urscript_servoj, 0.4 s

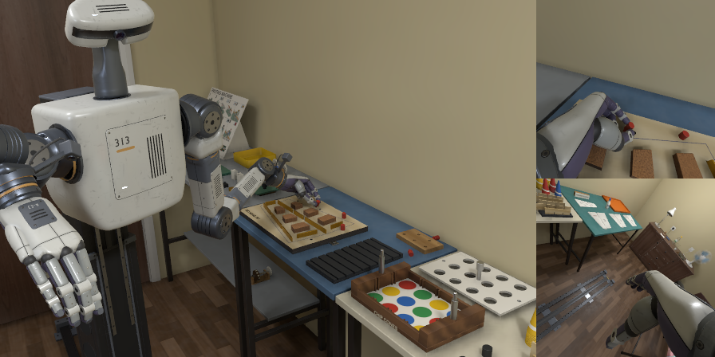R joints 35 80 -6 126 -103 89 -143, 445 -368 369, 0 0 -100, 100 0 0, 96, tips 15 -12 123, 21 106 124, 4 106 125, -13 107 122, -28 104 102. L joints -9 9 105 92 49 -64 7, 66 731 41, 70 12 -71, 16 -99 0, 2, tips 15 -35 124, 16 -60 125, 7 -43 68, -10 -41 60, -22 -40 55. Torso joints 727. Base. Camera 1075 -665 751, -62 71 -34, 76 65 -5
servoj([0.6121, 1.3996, -0.1119, 2.2058, -1.7947, 1.5557, -2.4989]) # right
rq_move(0) # right
set_thumb([0.015, -0.012, 0.123]) # right
set_index([0.021, 0.106, 0.124]) # right
set_middle([0.004, 0.106, 0.125]) # right
set_ring([-0.013, 0.107, 0.122]) # right
set_little([-0.028, 0.104, 0.102]) # right
servoj([-0.1654, 0.1513, 1.8256, 1.5971, 0.8578, -1.1228, 0.1137]) # left
rq_move(249) # left
set_thumb([0.015, -0.035, 0.124]) # left
set_index([0.016, -0.060, 0.125]) # left
set_middle([0.007, -0.043, 0.068]) # left
set_ring([-0.010, -0.041, 0.060]) # left
set_little([-0.022, -0.040, 0.055]) # left
set_torso([0.727])
set_base([0.000, 0.000, 0.0000])

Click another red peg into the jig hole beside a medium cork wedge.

servoj([0.6152, 1.3979, -0.1137, 2.2064, -1.7955, 1.5580, -2.4983]) # right
servoj([-0.1713, 0.1663, 1.8229, 1.5837, 0.8465, -1.1498, 0.1459]) # left
rq_move(255) # left
set_thumb([0.015, -0.037, 0.123]) # left
set_index([0.016, -0.058, 0.125]) # left
set_middle([0.006, -0.044, 0.068]) # left
set_ring([-0.010, -0.041, 0.059]) # left
set_little([-0.021, -0.040, 0.055]) # left
set_base([0.000, 0.000, -0.0003])
